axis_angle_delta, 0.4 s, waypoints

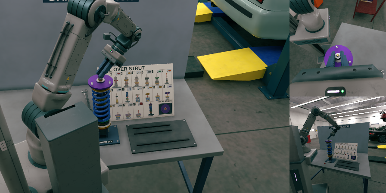R 230 -311 392, 2 71 -71, 100 -2 0, 16. Base. Camera -647 177 1053, 60 -51 -62, -61 -79 6

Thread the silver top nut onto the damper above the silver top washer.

position: 0.0 0.0 0.0; rotation: -0.65 -0.76 -0.09 0.1; gripper: 2.7
base: 0.0 0.0 0.0
